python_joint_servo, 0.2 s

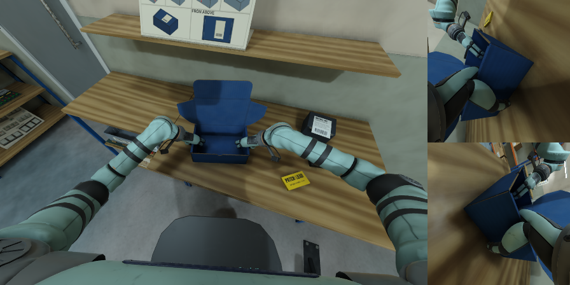R joints 44 48 -53 99 81 -51 -31, 492 -115 802, 34 -1 -94, 7 100 1, 27, tips 12 19 104, 17 59 105, 3 59 105. L joints 32 32 -29 96 83 -76 -40, 495 113 802, 33 -1 -94, -1 100 -1, 27, tips 13 -20 104, 17 -60 105, 3 -59 105. Torso joints 249. Base. Head 3 49. Camera 131 4 1363, 56 4 -83, 6 -100 -1
right.servo_j([0.768, 0.834, -0.921, 1.731, 1.408, -0.897, -0.538])
right.gripper.move(0.027)
right.move_thumb(0.012, 0.019, 0.104)
right.move_index(0.017, 0.059, 0.105)
right.move_middle(0.003, 0.059, 0.105)
left.servo_j([0.561, 0.560, -0.500, 1.677, 1.442, -1.331, -0.694])
left.gripper.move(0.027)
left.move_thumb(0.013, -0.020, 0.104)
left.move_index(0.017, -0.060, 0.105)
left.move_middle(0.003, -0.059, 0.105)
torso.move(0.249)
base.move(0.000, 0.000, 0.000)
head.move(0.056, 0.855)

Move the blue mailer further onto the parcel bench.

right.servo_j([0.765, 0.834, -0.921, 1.731, 1.403, -0.894, -0.540])
right.gripper.move(0.028)
right.move_thumb(0.013, 0.018, 0.104)
left.servo_j([0.559, 0.559, -0.499, 1.677, 1.439, -1.328, -0.698])
left.gripper.move(0.028)
left.move_thumb(0.012, -0.019, 0.104)
left.move_index(0.018, -0.060, 0.106)
left.move_middle(0.003, -0.060, 0.105)
